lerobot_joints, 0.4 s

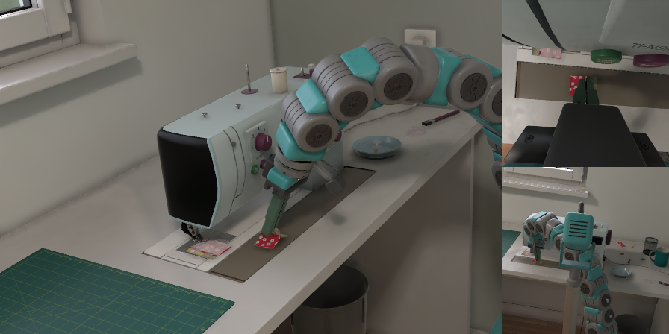R joints -53 6 -3 14 -14 30 54, 440 409 53, 42 0 -91, -1 -100 0, 2. Torso joints 179. Camera -209 1305 621, 56 -74 -38, -82 -57 -10
{"j1.pos": -52.5, "j2.pos": 6.5, "j3.pos": -3.3, "j4.pos": 13.6, "j5.pos": -14.0, "j6.pos": 30.5, "j7.pos": 53.8, "grip.pos": 2, "t1.pos": 178.9}

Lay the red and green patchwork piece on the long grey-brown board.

{"j1.pos": -52.4, "j2.pos": 6.3, "j3.pos": -3.4, "j4.pos": 14.6, "j5.pos": -13.8, "j6.pos": 29.4, "j7.pos": 54.0, "grip.pos": 0, "t1.pos": 179.0}
